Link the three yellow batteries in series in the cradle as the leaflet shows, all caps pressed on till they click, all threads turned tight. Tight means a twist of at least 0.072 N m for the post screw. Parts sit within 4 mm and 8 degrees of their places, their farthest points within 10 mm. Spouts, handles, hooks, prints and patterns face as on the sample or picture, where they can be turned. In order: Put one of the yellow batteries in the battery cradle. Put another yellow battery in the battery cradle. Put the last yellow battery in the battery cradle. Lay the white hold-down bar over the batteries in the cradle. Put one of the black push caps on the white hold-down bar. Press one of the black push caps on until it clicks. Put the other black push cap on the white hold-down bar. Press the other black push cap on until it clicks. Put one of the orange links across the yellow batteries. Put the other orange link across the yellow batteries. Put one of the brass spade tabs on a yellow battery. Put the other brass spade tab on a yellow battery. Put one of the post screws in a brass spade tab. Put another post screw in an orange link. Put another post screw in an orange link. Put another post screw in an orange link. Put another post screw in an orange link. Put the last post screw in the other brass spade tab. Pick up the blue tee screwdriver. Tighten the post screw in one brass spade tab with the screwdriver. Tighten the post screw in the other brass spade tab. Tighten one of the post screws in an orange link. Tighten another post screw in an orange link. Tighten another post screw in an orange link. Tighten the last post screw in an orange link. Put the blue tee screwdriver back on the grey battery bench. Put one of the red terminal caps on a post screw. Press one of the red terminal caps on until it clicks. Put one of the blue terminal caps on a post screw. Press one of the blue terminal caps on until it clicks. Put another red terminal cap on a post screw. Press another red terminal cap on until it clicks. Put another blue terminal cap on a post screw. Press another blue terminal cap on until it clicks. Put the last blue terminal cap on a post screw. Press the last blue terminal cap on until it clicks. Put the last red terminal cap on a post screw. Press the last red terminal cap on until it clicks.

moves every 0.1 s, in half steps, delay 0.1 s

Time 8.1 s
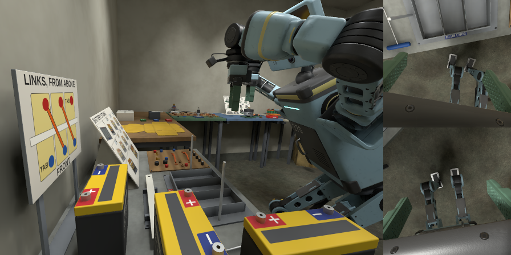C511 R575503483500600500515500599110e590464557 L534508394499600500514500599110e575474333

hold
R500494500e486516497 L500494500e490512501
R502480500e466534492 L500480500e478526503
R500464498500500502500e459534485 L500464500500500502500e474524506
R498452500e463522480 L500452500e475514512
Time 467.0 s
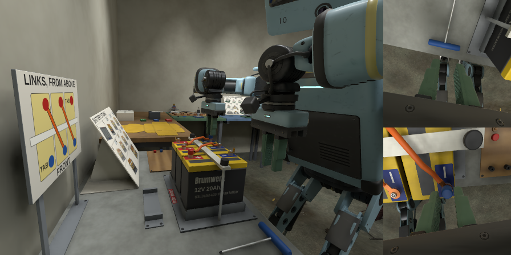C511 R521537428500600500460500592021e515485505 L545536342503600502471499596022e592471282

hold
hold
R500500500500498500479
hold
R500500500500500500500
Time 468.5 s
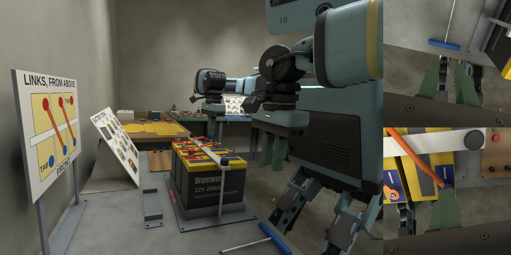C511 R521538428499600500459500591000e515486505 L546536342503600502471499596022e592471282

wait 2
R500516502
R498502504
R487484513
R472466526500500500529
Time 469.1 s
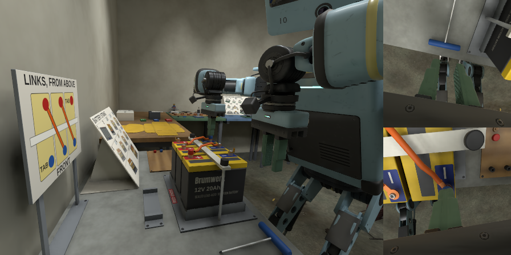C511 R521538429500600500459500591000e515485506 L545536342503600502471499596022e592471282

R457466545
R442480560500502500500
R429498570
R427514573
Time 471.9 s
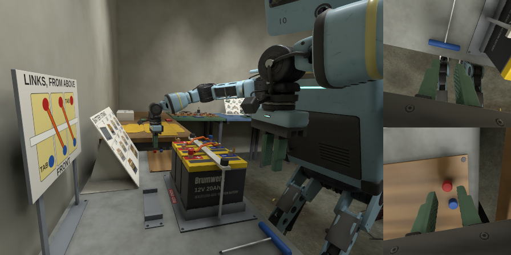C511 R451577499500600500462500593029e521497513 L545536342503600502471499596022e592471282

R502536500
R500520498
R500508498
R500502500
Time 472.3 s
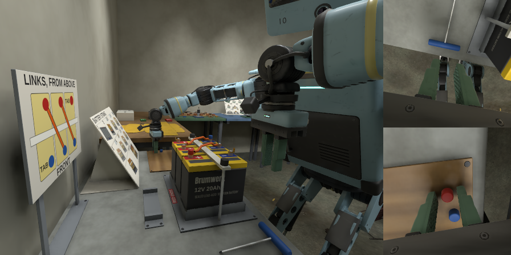C511 R451583499500600500462500593029e521499512 L545536342503600502471499596022e592471282

hold
hold
R500500500500502500471
hold
hold
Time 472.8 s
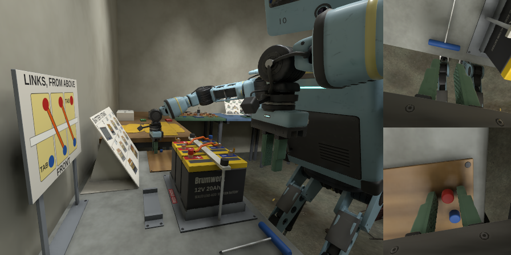C511 R451584499500600500463500593018e521499512 L545536342503600502471499596022e592471282

hold
hold
hold
R500488496
R503474490
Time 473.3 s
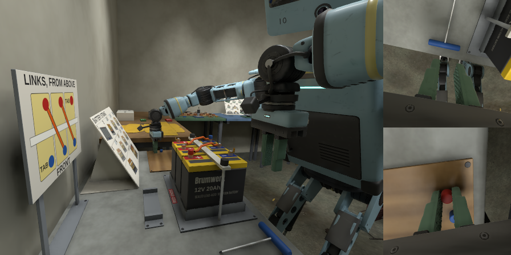C511 R451583499500600500463500593016e521499512 L545536342503600502471499596022e592471282

R510456477
R519444459500498500500
R526438440
R531438426
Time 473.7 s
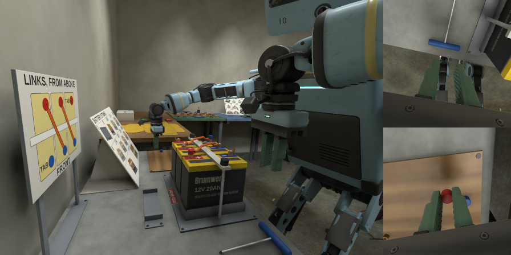C511 R455571490499600500462499593016e524494516 L545536342503600502471499596022e592471282

R533438420e504476506
R533438418
R535438418
R535440420498498500500
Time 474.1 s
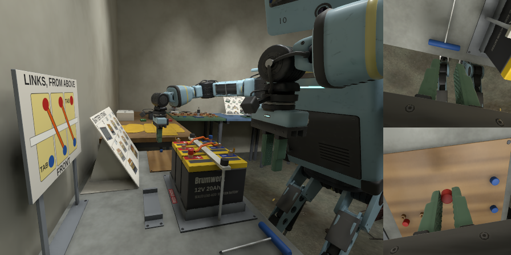C511 R462558473500600501462499593016e524490517 L545536342503600502471499596022e592471282

R533438420
R533438418
R533440418e478480474
R535440418
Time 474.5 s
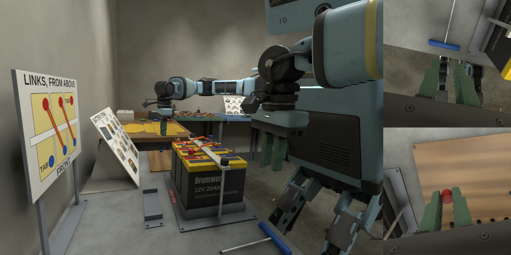C511 R470544455499600500461500592016e520487513 L545536342503600502471499596022e592471282

R535444418500498498500
R536448414
R536462410
R540478406e469486448
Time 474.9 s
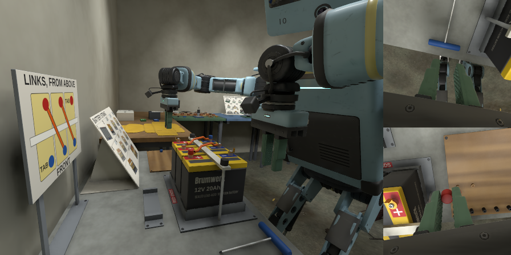C511 R478533436500600500461500592016e514484504 L545536342503600502471499596022e592471282

R540490404e468490440
R540496402500498500500e468494434
R543500401e469496424
R542500403498498500500e475494426
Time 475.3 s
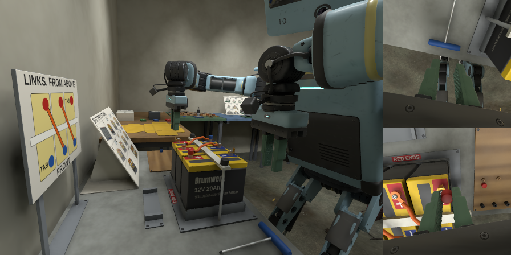C511 R487531415500600501460499592016e507482489 L545536342503600502471499596022e592471282

R538506412
R531508430
R521510451
R512508475
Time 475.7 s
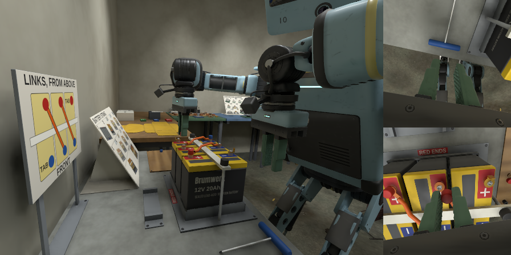C511 R494533399500600500459500591016e504482475 L545536342503600502471499596022e592471282

R505506490
hold
hold
hold
R500504500
